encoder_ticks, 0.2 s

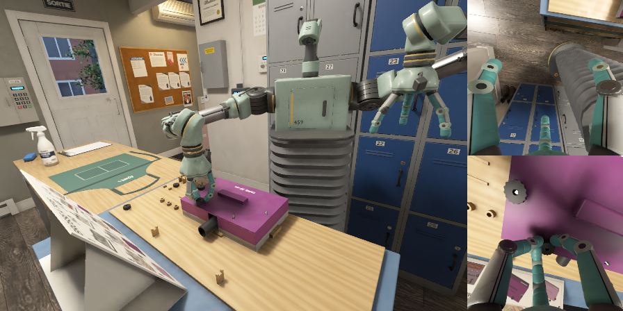R joints 69 60 -63 108 -142 127 124, 454 -350 91, -1 0 -100, 56 83 -1, 14, tips 0 -12 145, 13 11 147, -11 -11 139. L joints 127 52 -97 127 -97 115 -41, 343 224 288, 0 0 -100, 21 -98 0, 142, tips 0 82 147, 71 -41 147, -71 -41 147. Torso joints 368. Base. Camera 1006 -73 445, -91 -25 -34, -24 97 -7
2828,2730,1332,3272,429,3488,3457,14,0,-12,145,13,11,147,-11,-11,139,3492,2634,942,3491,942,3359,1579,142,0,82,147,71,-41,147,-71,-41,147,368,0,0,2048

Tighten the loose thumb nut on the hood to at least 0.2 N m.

2828,2728,1332,3270,429,3485,3455,17,0,-15,145,15,13,147,-14,-8,140,3492,2635,942,3491,942,3359,1579,142,0,82,147,71,-41,147,-71,-41,147,368,0,0,2048
